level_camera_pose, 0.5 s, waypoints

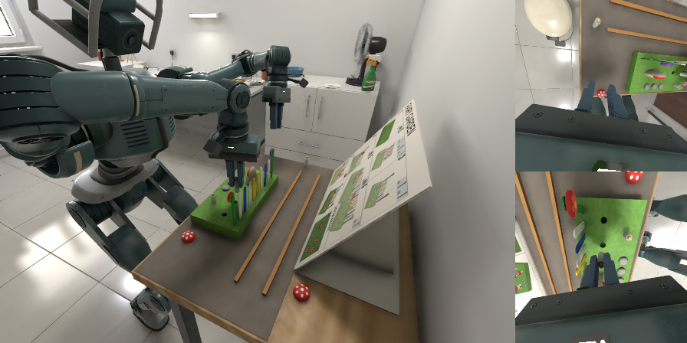R -51 339 485, 1 100 1, -98 0 18, 11. L 63 299 758, -1 96 -28, -54 -24 -81, 24. Base. Camera 432, 0 54 84, 100 0 0
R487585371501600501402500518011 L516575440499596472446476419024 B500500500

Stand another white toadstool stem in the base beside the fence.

R486590370500600501402500518000 L516575439
